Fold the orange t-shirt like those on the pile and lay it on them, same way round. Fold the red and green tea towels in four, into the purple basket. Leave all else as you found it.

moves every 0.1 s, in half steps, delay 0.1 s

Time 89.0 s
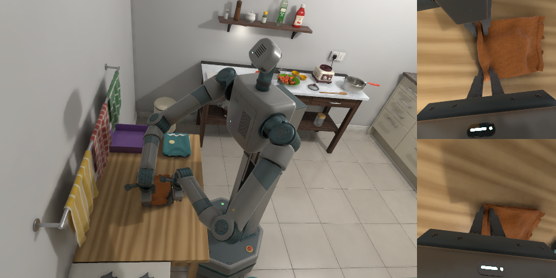C541 R459811467497598517481483597017e466732539 L487811472476596514482482597018e550738393

hold
hold
R502506500500500500500
hold
R502504500
hold
hold
hold
R502506500
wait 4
R502504500498500500493 L500506498500500500492
hold
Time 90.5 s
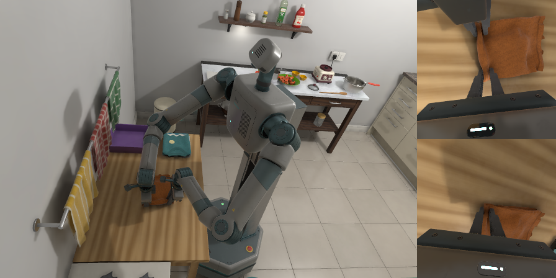C541 R459811467496598518482482597017e466732539 L487811472476596514482482597018e550738393

R502506500498500500493 L502506498498498500494
R502506502500500500495
L502508500498500500495
R502506502500500500496
hold
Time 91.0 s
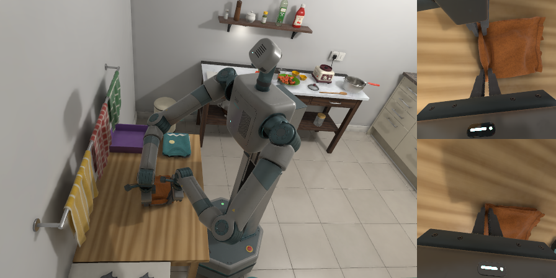C541 R459811466496598517482482597010e466732539 L487810472476596513481482597010e550738393

hold
L502508502498500500496
R501508504498500498497
R501508504498500498497
R501508504498500500497
R501506504500500500500
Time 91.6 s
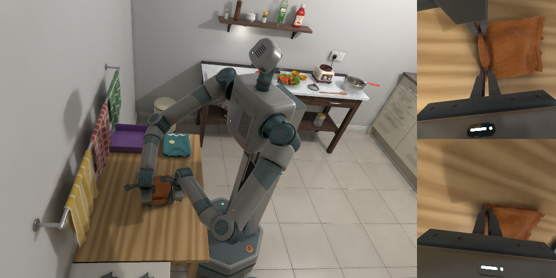C541 R459811466497598517482483597009e466732539 L487810472476596513482482597009e550738393

R501506504500500500497
R502504502500500500497 L502504500
R501498504500500500497 L502498500
R501486504500500500497 L502488502
R501474504500500500497 L502476502
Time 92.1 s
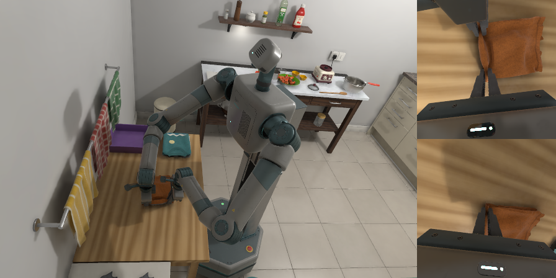C541 R459810466496598517482482597008e465732539 L487810472476596513482482597009e550738393

R502462502498500500497 L502464502500500500497
R502448500 L500452500500500500497
R502438500 L502442502
R502434500498498498500 L502438500498498500497
R502436498498496498500 L502438500498496500500e477470494
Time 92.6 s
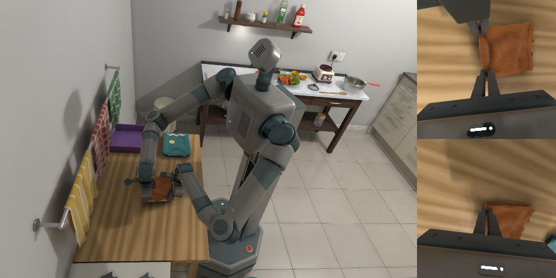C541 R459801467496599516482484597007e463729541 L487801472476596513482482597007e548735391

R503436496498494498500 L503438496496494497500
R505436493496492499500 L503438494496492497500
R506436491496492499500e482466497 L505438493494492497500
R508438487496492497500e477452494 L508440491494492499500
R509436485496492497500e475446490 L508440489494492499500
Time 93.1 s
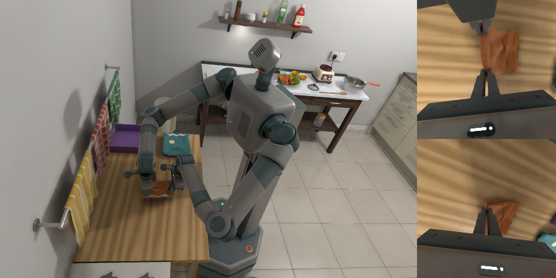C541 R459788465497599513477486596007e459723541 L488788471477597509477485596007e543729390

R511438482496492497500 L509440485494492497500
R514438480494492497500e484458485 L511440484494492497500
R514438476494490499500e485450481 L511440482494490497500
R515438474494490499500e485446479 L514440480494492497500
R517440471496492499500e490452474 L514440478494492499500
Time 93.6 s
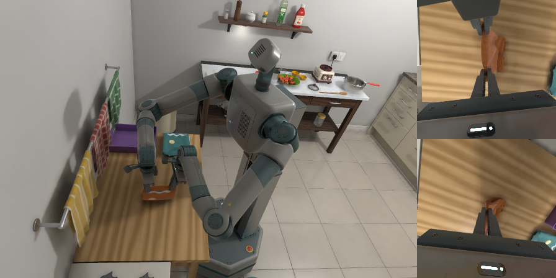C541 R461775461497599510470490595007e455713539 L490776467478597504471489595007e539723389

R520440469496492497500 L516440476496492499500
R520442467496492497500e497462469 L517442475496492499500e491458482
R520440465494492497500e493448470 L517442473494492497500e486438477
R521442461494492497500e496444467 L517442473494492497500e484430475
R521442461494492497500 L519442471494492497500e488426476
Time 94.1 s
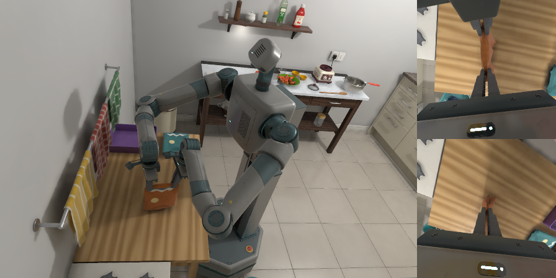C541 R465762453498600506465494593007e453703533 L493763462479598499465493593007e537715385

R523444459496492497500 L520442469494490497500e493424472
R526444456494492499500 L522442467494490497500e499426469
R526446454494492499500 L522444467494492497500e501426474
R526446454494492499500 L522446465494492497500e508424469
R524450457496492499500 L520450467496492497500e511426473
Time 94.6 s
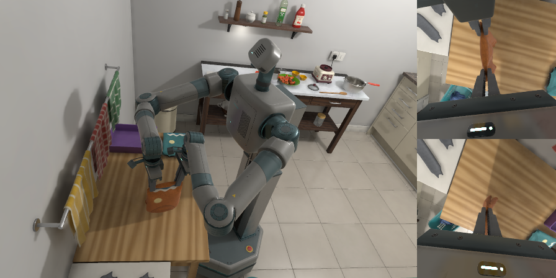C541 R470751444500600503459497591007e454694526 L497751454480598494459497591007e536699380

R521458461496492499500 L519456471496494499500
R518466469 L516464476496494499500
R516474476496496499500 L513472484
R511482486 L508480489498496498500
hold
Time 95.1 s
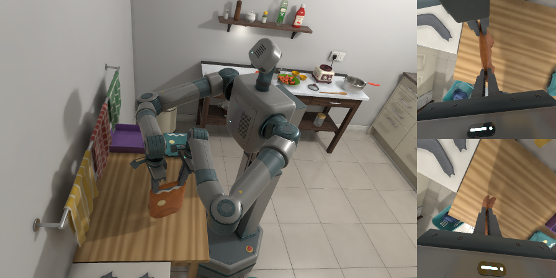C541 R474743436500600500455500589007e457689518 L500743448481598491455499589007e538687375

hold
R502496502
hold
hold
hold
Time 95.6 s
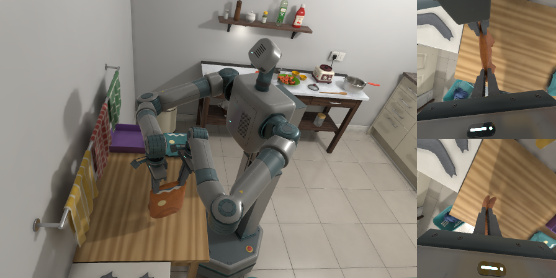C541 R474742435500600500455500589007e457689517 L500743448482598491455500589007e538686375

hold
hold
hold
hold
hold
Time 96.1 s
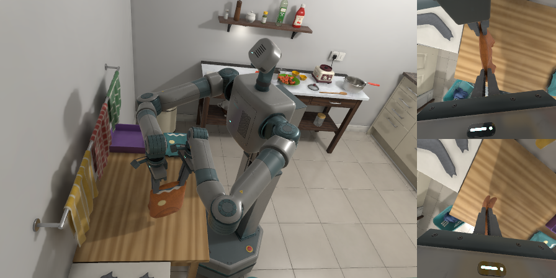C541 R474742435500600500455500589007e457689517 L500743448482598491455500589007e538686375

hold
hold
B498497498
B493490492
B486480485
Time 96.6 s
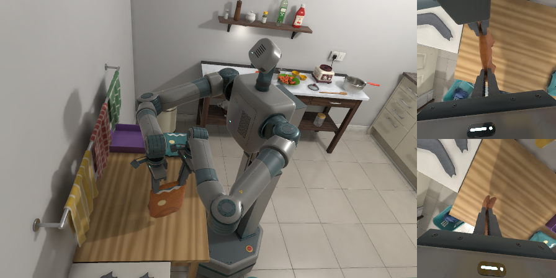C541 R474743436500600500456500590007e457689518 L500743449482598491455500589007e538686375

B479471479
R502494514 B473464473
B468458467
B464453463
B461449461
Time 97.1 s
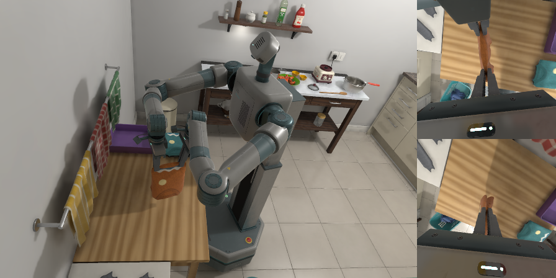C541 R471742471500600500465500594007e461689550 L498742481481598493464500593007e529686401

B460448460
B460448459
B461449460
B463452463
B467457466
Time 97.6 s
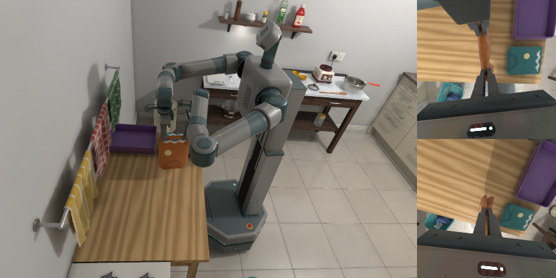C541 R474742524500600500479500598007e476689603 L502743530481598496478500598007e521686445

R502498498500500500497 B472463471
B478470477
R499500494502500500500 B484479483
B491488490
R501500494
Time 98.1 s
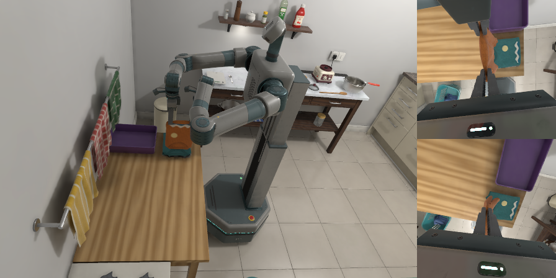C541 R479742556500600499488501599006e490689637 L508742559480598497487501599007e519687475

hold
hold
hold
hold
hold
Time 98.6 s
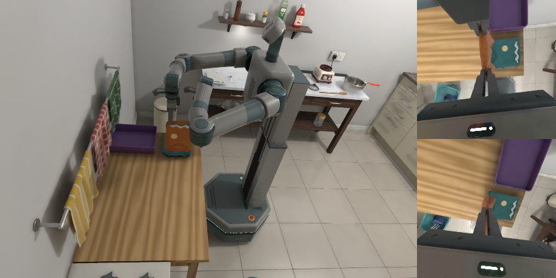C541 R479743555500600500488500599006e490689638 L507743558480598498487500599007e519687477

hold
hold
hold
R502498502
hold
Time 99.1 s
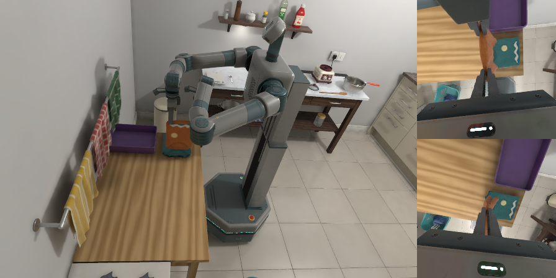C541 R479742555500600500488500599006e490689638 L508743558480598498487500599007e519686477

hold
hold
hold
hold
hold
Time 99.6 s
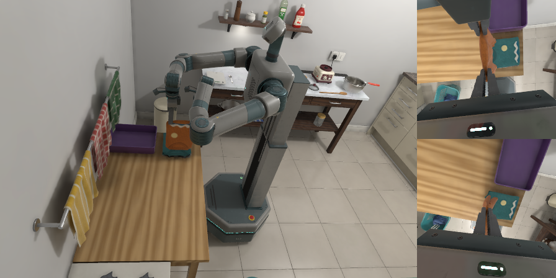C541 R479742555500600500488500599006e490689638 L508743558480598497487500599007e519686477

hold
hold
hold
hold
hold
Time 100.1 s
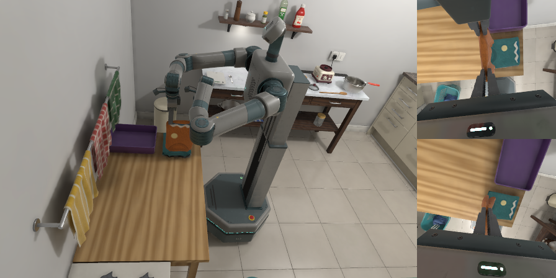C541 R479742555500600500488500599006e490689638 L508743558480598498487500599007e519686477

hold
hold
hold
hold
hold
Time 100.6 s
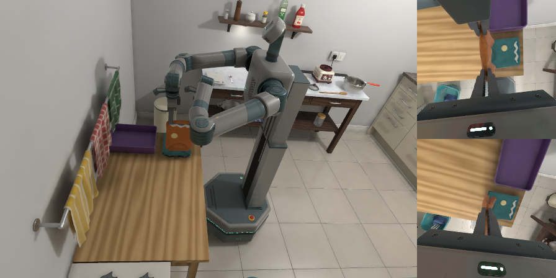C541 R479742555500600500488500599006e490689638 L508743558480598498487500599007e519686477

R501502496 L501502496
R500506488 L500506490
R499514480 L501514482
R498518476 L500518478
R498526476 L498526476500502502500
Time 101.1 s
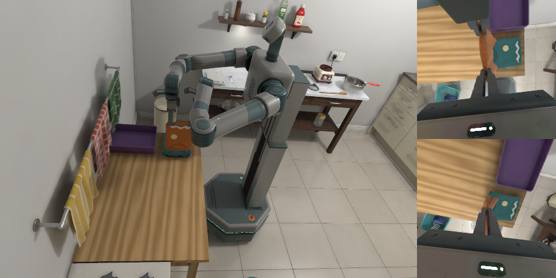C541 R478744553500600500488500599006e491689636 L507744556480598498487500599007e520687475

R498530478 L499532480
R498538490496502501500 L499538492496502501500
R500542500494502501500 L499540504494500501500
R499542516492500499500 L499542518490500500500
R497540529490500500500 L499540529490500500500
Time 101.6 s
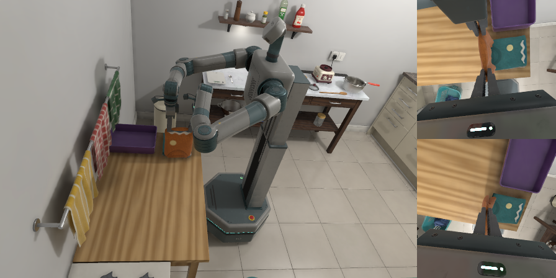C541 R478752549500600499488501599006e492693634 L507752553480598496488502599007e523692472

R499536539487500498500 L499534539488500500500
R499530543487500498500 L499528543488500500500e460500564
R498524547487500498500 L500524547487500498500e455482569
R496520547488500500500 L498520547489500498500e458478572
R498522549490502500500 L498522547489500498500e460476572
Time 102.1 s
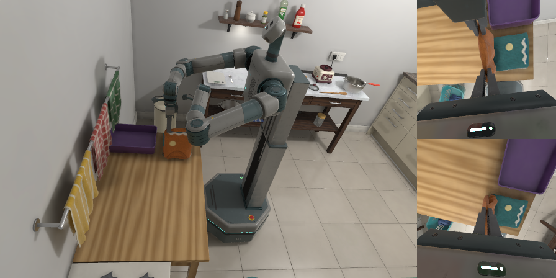C541 R477759557501600490488510599006e492700646 L506759561481597487488510599007e516694484

R498524547489502498500 L498524547490502500500e463478569
R498526545491500497500 L498526545490502500500e469488566
R498528545491500497500 L498528545492500499500e475500565
R499528543492500499500 L497528543492500499500e480514562
R499530543492500499500 L497528541492500499500
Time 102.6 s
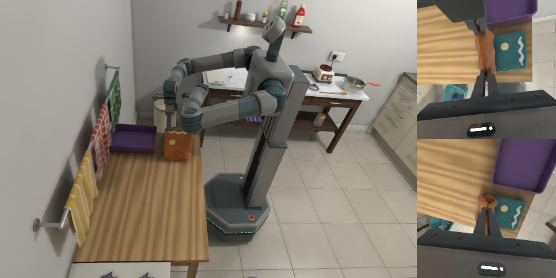C541 R476765567502599483488517598006e493706659 L505765571482596480488518598007e508691499

R499530541492500499500 L499530541492500499500
R497530541492500499500 L499532541492500499500
R499532541492500499500 L499532541492500499500e486504561
R499534541492500499500 L499532541492500499500e485490564
R499532541490500500500 L499530539492500499500e487490563
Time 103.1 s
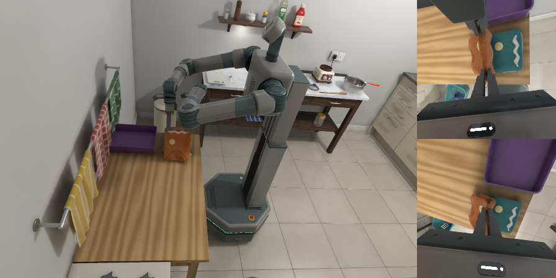C541 R475772576503597477488523597006e497712672 L504772580482595474488524596007e505695513

R499532541490500500500 L499532539492500499500e492506558
R499532539492500499500 L499532539494502499500e496514560
R498534537492500499500 L499534539494502499500
R498532535492500499500 L498532537494500501500
R498532535492500499500 L500530533492500501500
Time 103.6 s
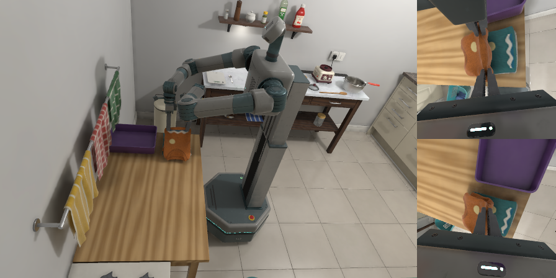C541 R474779585503596471488529595006e501716682 L503780588483594469489529595007e503696526

R499526529492500499500 L499526529
R500522524 L500522524494500499500
R501518518496500499500 L499518518
R500512512 L500512512
R501506506 L501506506
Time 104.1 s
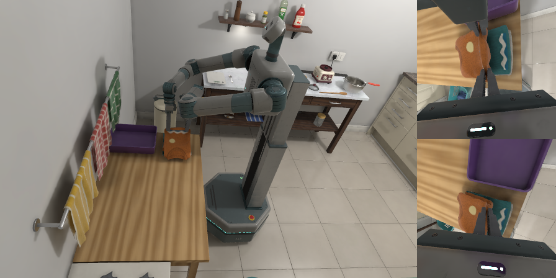C541 R474785591504594467488533594006e506720690 L502785594484592465488534593007e504700536

R502502502498500500500 L502502502
hold
hold
hold
L502498500498500500500
hold
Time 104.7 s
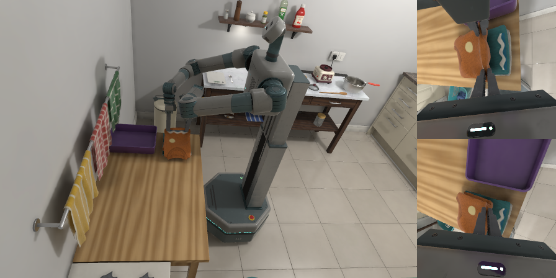C541 R474786591504594466488534593006e507720691 L502786595483592465489534593007e504701537

R504498497
R503498495
L504498497
hold
hold
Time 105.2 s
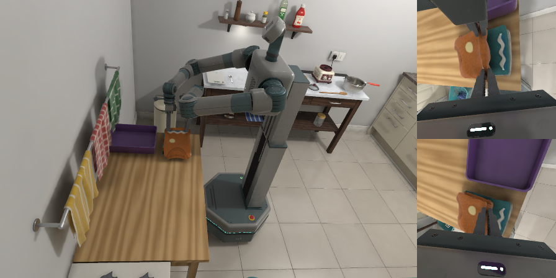C541 R474786591504594466488534593006e506721691 L502786595483592464489535593007e504701538

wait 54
R502500502 L502502502
R501504506498500500500 L501504506498500500500
R500508512496502499500 L500508512
R499512518 L501512518496500499500
R500514522494500499500 L499514520494500499500
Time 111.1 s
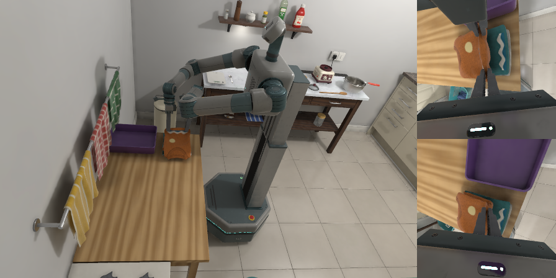C541 R474787592504594465489535593006e507721692 L502787596483592463489535593007e504701540

R500514522494500501500 L499516520
R499516520494500501500 L499516520494502501500
R499516520494500499500 L499516520494502501500
R497516521494500499500 L499516520494502499500
R500516522494500499500 L499516520494500499500
